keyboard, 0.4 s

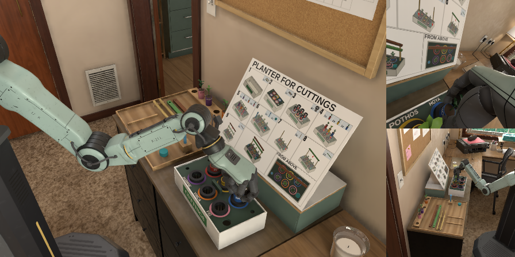R 119 735 663, 4 100 -2, 84 -4 -54, 23, tips 20 34 149, 31 76 150, 8 77 150, -13 51 68. Base. Camera 1604, -1 60 80, 100 2 0

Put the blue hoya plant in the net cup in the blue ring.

> f3 z3 thumb 0 -8 2 index 0 3 1 middle 0 4 1
